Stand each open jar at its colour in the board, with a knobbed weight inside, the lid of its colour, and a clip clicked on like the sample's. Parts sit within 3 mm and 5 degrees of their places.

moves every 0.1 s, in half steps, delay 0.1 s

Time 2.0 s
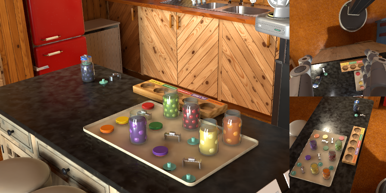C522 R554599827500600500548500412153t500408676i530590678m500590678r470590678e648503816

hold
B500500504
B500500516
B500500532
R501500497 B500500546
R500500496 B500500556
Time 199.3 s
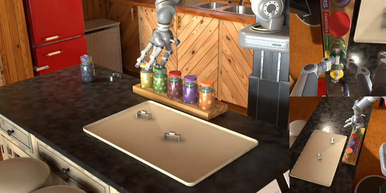C522 R510659744489599513426500433011t500481675i530619662m500515678r470620661e582515740

R500492500i500498501
Rt500502501i500508493m500499501r500508494
R500500500t500501500i500507495m500499500r500507495
Rt500502500i500503498m500498500r500502498
Ri500502498r500502498
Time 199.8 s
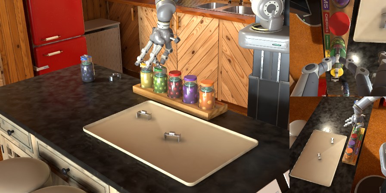C522 R510657744488598513426500433007t500483676i530622659m500513678r470623659e583514741

Ri500502498m500500501
Rm500501500
Rm500501500
R500498500t500497500m500504500
R499488498t500489500m500512500
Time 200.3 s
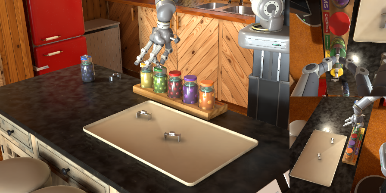C522 R510657744489599513426500433005t500484676i530625657m500513678r470624657e583514741

R498476492t500488500m500512500
R492472470
R481476444499496498500m500505500
R472490421498492497500
R467502410495490496500
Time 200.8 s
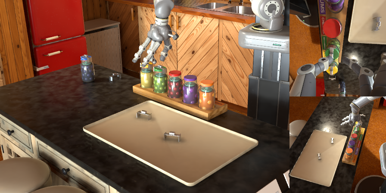C522 R507651735489599512427500431029t500473676i530625657m500525678r470624657e585513739

R467510406494488494500
R466514404494486494500
R465516407494486494500
R465518407491486493500
R468524412491488493500
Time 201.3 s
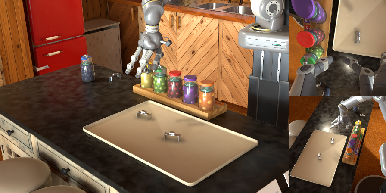C522 R498655709494600506436501423030t500472676i530625657m500526678r470624657e575521731

R472530417494488494500
R474538425495488496500
R477544434495490496500
R481550448496492498500
R485556460496494498500
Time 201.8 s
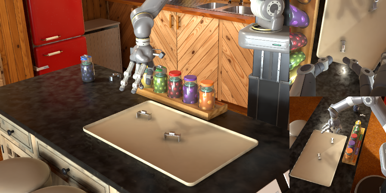C522 R491665688499600501445501417030t500472676i530625657m500526678r470624657e562535724

R490562471
R493564481498498501500
R497554490
R499536498
R500518500
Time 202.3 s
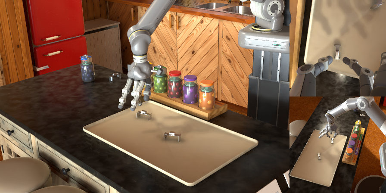C522 R489681682501600500447501415030t500472676i530625657m500526678r470624657e555547718

hold
hold
hold
hold
R501510502t500504500m500495500
R501522502
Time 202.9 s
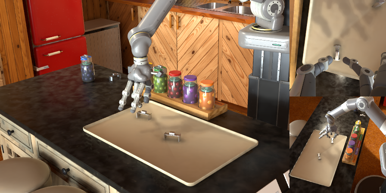C522 R489682682500600500447500415030t500472676i530625657m500526678r470624657e554548718

R503536501500502500500t500504500
R502544499t500504500m500495500e484528500
R500538500t500504500m500495500
R498524501t500504500m500495500
R502510499t500504500m500495500
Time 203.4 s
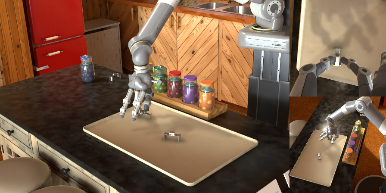C522 R489692682500600500446500416017t500478676i530625657m500518678r470624657e551554718

Rt500504500m500495500
Rt500504500m500495500
Rt500501500m500498499
Rt500503499i500497503m500494497r500497502
Rt500506497i500493506m500490495r500493506
Rt500507497m500489495r500493506
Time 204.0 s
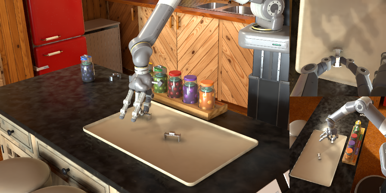C522 R489692682500600500446500416011t500481676i530625657m500515678r470624658e551555718

Rt500508497i500492506m500488496r500492506
Ri500492506r500492506
Ri500492506r500492506
R500498500t500509497i500492505m500486494r500492505
R500486500t500515494i500492505m500477489r500492505
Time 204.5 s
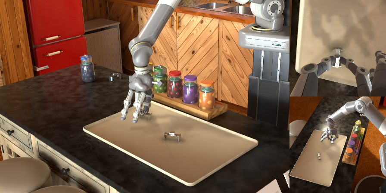C522 R489692682500600500446500416009t500482675i530613666m500514678r470612667e551555718

R500468500t500518493i500492505m500472486r500492505
R502440503t500518492i500492505r500492505
R506418506i500492505r500493504
R512408512500502500500i500494503
R516410519502506499500m500472486
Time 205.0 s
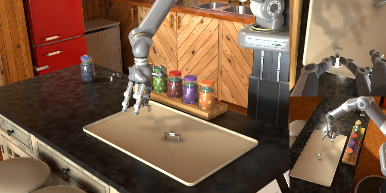C522 R489680682500600500446500416008t500483675i530601674m500514678r470601674e555546720

R520418525502508499500r500498501
R527428533499510498500i500498501r500498501
R537436543499512498500
R544444551501512497500
R547458556502512499500
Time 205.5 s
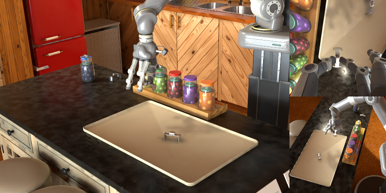C522 R496659690499600499440499420008t500483675i530597676m500514678r470598675e567529726

R551470558502512499500
R556480567501512497500
R560484574501512497500
R564486576502514499500
R566488575502512499500
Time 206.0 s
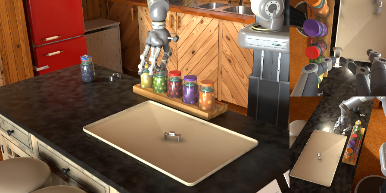C522 R511650708500600500431500428008t500483675i530596676m500514678r470597676e581516734

R563498572499510498500
R554508563
R533516541502502499500
R515522517
R504516502
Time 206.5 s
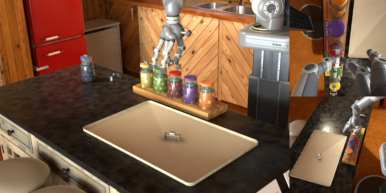C522 R526651725499600499426499433008t500483675i530596676m500514678r470597676e592509740

hold
hold
hold
R500500500
hold
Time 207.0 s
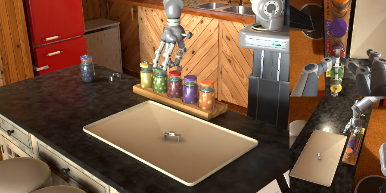C522 R527653726500600500426500433008t500483675i530596676m500514678r470597676e591510740

hold
R500506500t500515494i500499500m500475488r500499500
R500512500500502500500t500511496m500480491
R500518500t500508497i500499500m500484493r500498500
R500518500t500506498i500499500m500487495r500498501
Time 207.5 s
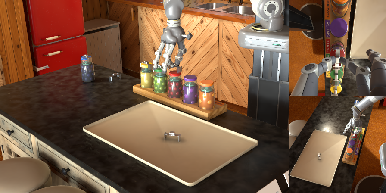C522 R527654726500600500425500433008t500483675i530595676m500514678r470596676e590511740

R500518500t500505498m500490496
R500518500m500491497
R502516499t500504499i500502499m500492497r500501499
R502514499i500504498m500493498r500504498
R500508500t500503499i500507497m500493497r500506497
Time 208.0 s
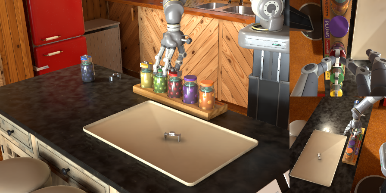C522 R527659726500600500425500434010t500481676i530594676m500514678r470594677e586512740

Ri500508497m500494498r500507496
Rt500503499i500508496m500495498r500508496
Ri500507496r500508496
Ri500506496r500507496
Ri500505497r500505497
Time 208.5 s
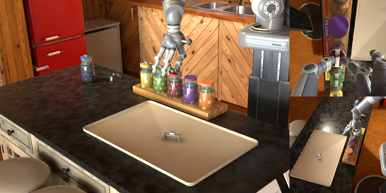C522 R527660726500600500425500434010t500481676i530604672m500514678r470605671e585513740

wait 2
Rt500501500m500497499
Rt500501500i500499501m500499500r500499501
Rt500498500m500502500
Rt500497500m500503500
Rt500495500m500504500
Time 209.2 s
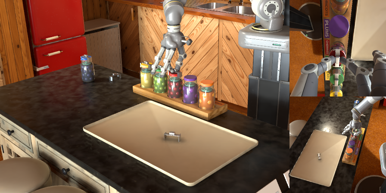C522 R527660726500600500425500434012t500480676i530609669m500516679r470609669e585513740

Rt500493500i500504497m500508500r500504497
Rt500493500i500510493m500508500r500510493
Rt500494500i500512491m500507500r500513491
Rt500496500i500511491m500505500r500511491
Rt500497500i500507494r500507494
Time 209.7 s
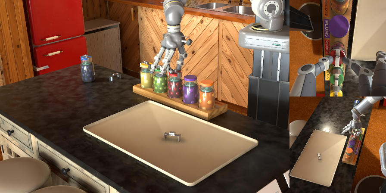C522 R527660726500600500425500434028t500473676i530618663m500524678r470619662e585513740

R500494500t500501499i500505496m500498499r500504496
R500484500t500504499i500498501m500494498r500502498
R494478494i500494505r500499500
R485478486r500498501
R480490482t500499500i500504496m500502501r500507494
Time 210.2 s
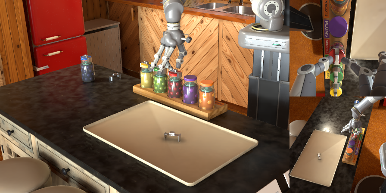C522 R526657725500600500425500434023t500474675i530619661m500520676r470617664e587512740

R481506483t500501500i500502498m500499500r500507494
R487518489t500500501i500506495m500503502r500510492e477514504
R495524496t500501500i500501499m500498500r500503497e478514506
R499532498t500502500i500496504r500498501e479514501
R498538497i500493506r500495504e478514499
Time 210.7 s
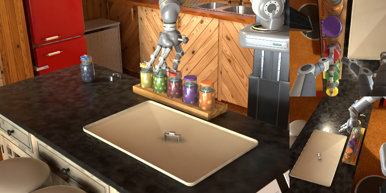C522 R523657722501600501425501434023t500475674i530623658m500521678r470622659e584514739

R496540498i500493506r500497502e479514501
Re482514501
R495530496i500496503r500502498
R495516496
R499504498
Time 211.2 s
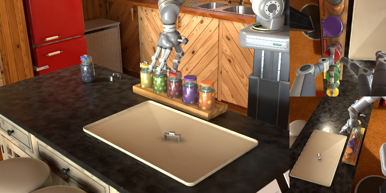C522 R523658722502600502425503434021t500475673i530615665m500519677r470612667e583515738

R505490504i500498501r500505496
R514488512i500498501
R524498521t500502500i500498501m500499499
R523514519t500500501i500512490m500503501r500510492
R510524508
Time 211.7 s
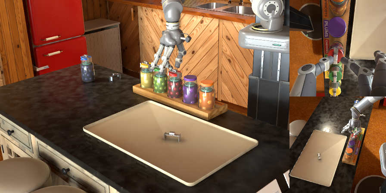C522 R526657725500600500425500434019t500476675i530612667m500519677r470612667e587512740

R501522502t500499501
hold
Rr500505496
Rm500501500r500505496
Rr500505496
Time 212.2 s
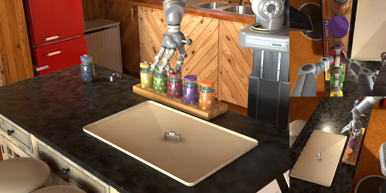C522 R527660726500600500425500434023t500475676i530624657m500522678r470621661e585513740

Rt500505500m500495500r500503497
Rm500495500
Rt500505500
Rt500505500m500495500
Rt500505500m500495500
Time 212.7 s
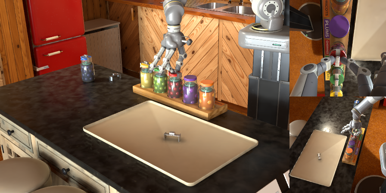C522 R527660726500600500425500434015t500480676i530624657m500518678r470624657e585513740

Rt500501500m500498500
Rt500501499i500498502m500498499r500497503
Ri500497503r500494505
R500498500t500503499i500496503m500496499
R500492500i500495504r500497503
R500486500i500495504r500497503
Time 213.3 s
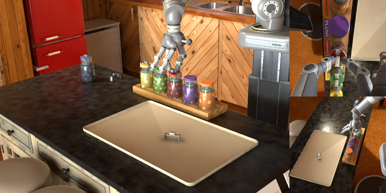C522 R527660726500600500425500434012t500481676i530622659m500516678r470620661e586513740

R500484500r500497502
R500488500i500497503r500499501
Rt500502500
Rr500499500
Rt500499500i500507494m500499500r500506495
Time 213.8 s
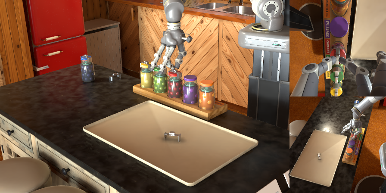C522 R527657726500600500425500434006t500484675i530617664m500512678r470618663e588512741

Rt500501500i500505496m500498499r500504496
Ri500507494m500499500r500507494
Ri500501500m500499500r500500499
Ri500497502m500499500r500501499
Rt500500501i500502498m500502501r500505496
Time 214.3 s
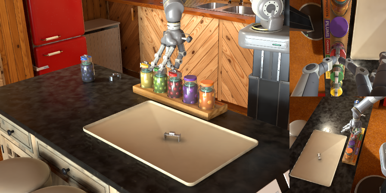C522 R527657726500600500425500434003t500485675i530622659m500511677r470619662e588512741

R499492498t500491501m500511501r500505496
R500478496t500487501m500515501
R497472476t500488500m500512500r500504496
R496480446500498500500
R492494421499494498500
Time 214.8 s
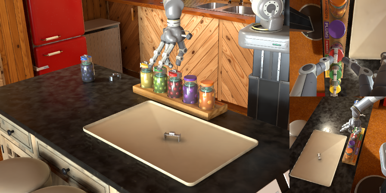C522 R526653722500600500425500434026t500474676i530624657m500524678r470623658e590510740

R489510404499488498500
R490520397500484500500
R491524394500482500500
R491524394498480501500
R489526395498480501500
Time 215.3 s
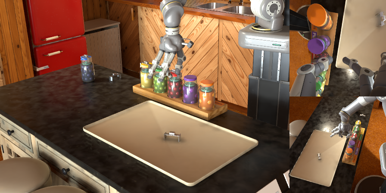C522 R524656695501600500435501424030t500472676i530624657m500525678r470625657e583515730

R490526397498480501500
R490524397498480501500
R489524395499480503500
R491524394499480503500
R490524397498478501500
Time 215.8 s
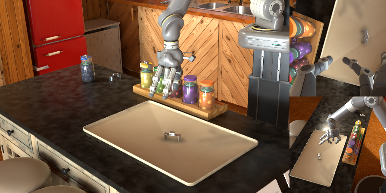C522 R520663666500600500451500413030t500472676i530624657m500525678r470625657e574525715

R490526397498480501500
R488528398498482501500
R491532398498482501500e476564447
R493540409498486501500
R491546426
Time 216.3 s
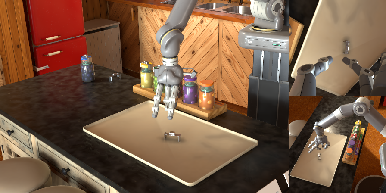C522 R518672637501600500467500405030t500472676i530624657m500525678r470625657e568541700

R494546450498498501500
R497540476
R500526496
hold
R500500500
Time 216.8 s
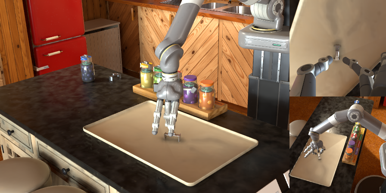C522 R517682628501600500469500405030t500472676i530624657m500525678r470625657e565554691

hold
hold
hold
R501510502t500504500m500496500
R501522502t500505500m500495500
R500538500
